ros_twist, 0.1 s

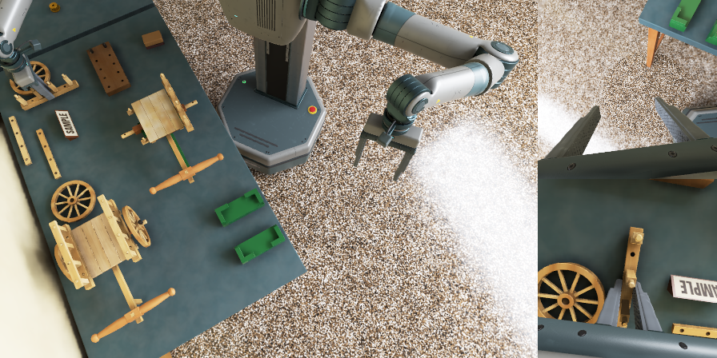R 572 -613 27, 0 0 -100, 58 81 0, 20. L 430 519 220, 28 11 -95, 1 -99 -11, 100. Base. Camera 853 395 1136, -28 -14 -95, -43 90 0

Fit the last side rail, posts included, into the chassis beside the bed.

right_twist: {linear: {x: -0.003, y: 0.084, z: 0.098}, angular: {x: 0.01, y: -0.01, z: 0.17}}
right_gripper: {position: 0.000}
left_twist: {linear: {x: 0.000, y: 0.000, z: 0.000}, angular: {x: 0.00, y: 0.00, z: 0.00}}
left_gripper: {position: 0.100}
cmd_vel: {linear: {x: 0.000, y: 0.000}, angular: {z: 0.00}}
